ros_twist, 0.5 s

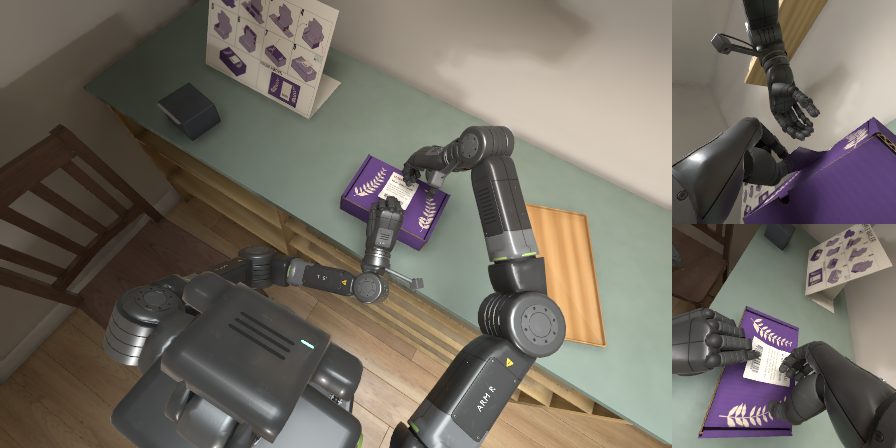R 619 -41 935, -7 -20 -98, 30 93 -21, 43, tips 15 17 125, 21 76 126, 4 75 125, -12 76 122, -27 78 110. L 565 2 902, 84 36 -41, -41 -8 -91, 0, tips 16 -41 124, 17 -51 125, 6 -46 63, -10 -43 56, -22 -42 51. Base. Camera 158 -49 1602, 37 17 -91, 53 -85 5

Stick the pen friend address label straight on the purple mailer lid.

right_twist: {linear: {x: 0.019, y: 0.045, z: -0.077}, angular: {x: 0.00, y: 0.00, z: 0.00}}
right_gripper: {position: 0.043}
right_thumb: {thumb_x: 0.000, thumb_y: 0.000, thumb_z: 0.000}
right_index: {index_x: 0.000, index_y: 0.000, index_z: 0.000}
right_middle: {middle_x: 0.000, middle_y: 0.000, middle_z: 0.000}
right_ring: {ring_x: 0.000, ring_y: 0.000, ring_z: 0.000}
right_little: {little_x: 0.000, little_y: 0.000, little_z: 0.000}
left_twist: {linear: {x: 0.000, y: 0.001, z: 0.000}, angular: {x: 0.00, y: 0.00, z: 0.00}}
left_gripper: {position: 0.000}
left_thumb: {thumb_x: 0.000, thumb_y: 0.000, thumb_z: 0.000}
left_index: {index_x: 0.000, index_y: 0.000, index_z: 0.000}
left_middle: {middle_x: 0.000, middle_y: 0.000, middle_z: 0.000}
left_ring: {ring_x: 0.000, ring_y: 0.000, ring_z: 0.000}
left_little: {little_x: 0.000, little_y: 0.000, little_z: 0.000}
cmd_vel: {linear: {x: 0.000, y: 0.000}, angular: {z: 0.000}}
